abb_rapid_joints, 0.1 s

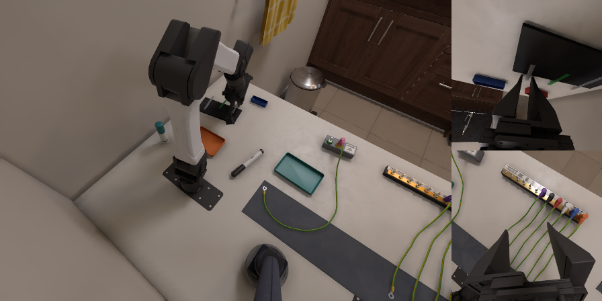R joints -34 -7 123 57 57 103, 353 -345 120, 38 39 -84, 70 -71 -1, 75. L joints -13 7 125 19 92 4, 404 382 14, 47 14 -87, -29 96 0, 17. Camera -105 43 632, 43 33 -84, 61 -79 0
T_ROB_R: MoveAbsJ [-34.4,-6.7,123.1,57.2,57.3,102.9], vmax, fine, tool0;
T_ROB_R: g_MoveTo 75.0;
T_ROB_L: MoveAbsJ [-12.8,6.5,125.2,19.2,92.1,3.6], vmax, fine, tool0;
T_ROB_L: g_MoveTo 16.8;

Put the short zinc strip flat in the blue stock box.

T_ROB_L: g_MoveTo 14.7;
